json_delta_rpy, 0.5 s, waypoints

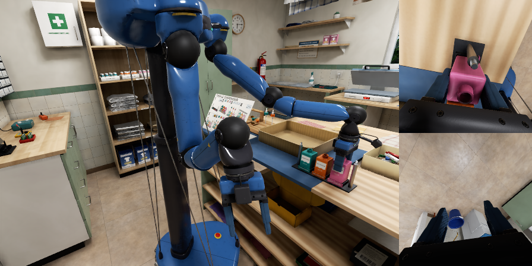R 326 -471 181, 22 -23 -95, 96 20 18, 69. L 666 52 87, 0 0 -100, -63 -78 0, 55. Base. Camera 346 -825 555, -32 87 -36, 95 32 -5

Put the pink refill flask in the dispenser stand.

{"right": {"position": {"x": -0.3, "y": 0.2, "z": 0.2}}, "left": {"position": {"x": -0.1, "y": -0.4, "z": -13.7}, "rotation": {"roll": 0.0, "pitch": -0.1, "yaw": 0.0}, "grip": 0.48}}
